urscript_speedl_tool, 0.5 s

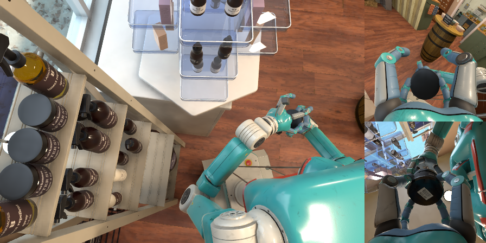R 396 849 194, -61 -79 -7, 71 -51 -48, 60, tips 0 -37 122, 37 0 122, 0 37 122, -36 0 122. L 380 788 213, 83 35 44, 45 -88 -15, 85, tips 0 47 123, 47 0 123, 0 -51 123, -50 0 123. Camera 1784, 0 98 22, 100 0 0

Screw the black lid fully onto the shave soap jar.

speedl(in_tool([0.000, 0.000, 0.000, 0.00, 0.00, 0.00]), a=5) # right
rq_move(164) # right
set_thumb([0.000, 0.000, 0.000]) # right
set_index([0.000, 0.000, 0.000]) # right
set_middle([0.000, 0.000, 0.000]) # right
set_ring([0.000, 0.000, 0.000]) # right
speedl(in_tool([0.002, -0.004, 0.003, 0.00, 0.00, 0.00]), a=5) # left
rq_move(107) # left
set_thumb([0.000, 0.014, 0.000]) # left
set_index([0.014, 0.000, 0.000]) # left
set_middle([0.000, -0.012, 0.008]) # left
set_ring([-0.012, 0.000, 0.008]) # left
